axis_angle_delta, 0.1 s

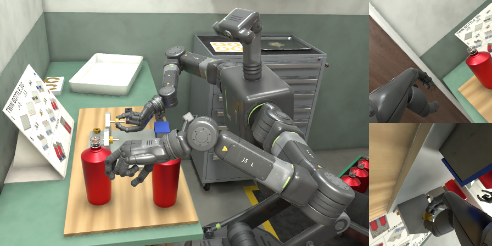R 505 -153 101, 100 -6 1, 6 86 -50, 17, tips 15 30 124, 23 63 126, 6 62 125, -10 43 56, -22 42 51. L 512 397 238, 42 -8 -91, -89 15 -42, 40, tips 15 -19 124, 24 -75 126, 7 -74 125, -10 -40 66, -21 -39 59. Base. Camera 536 1123 762, -19 -87 -46, -98 19 5

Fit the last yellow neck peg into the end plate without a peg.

right position: 0.4 0.0 0.0; gripper: 0.2; thumb: 0.3 2.4 -0.9; index: -0.2 -1.5 -0.6; middle: 0.0 -1.1 -0.5; ring: 0.0 0.0 0.0; little: 0.1 0.0 0.0
left thumb: 0.0 0.0 0.0; index: 0.0 0.0 -0.1; middle: 0.0 0.0 0.0; ring: 0.0 0.0 -0.1; little: 0.1 0.0 0.0
base: 0.0 0.0 0.0
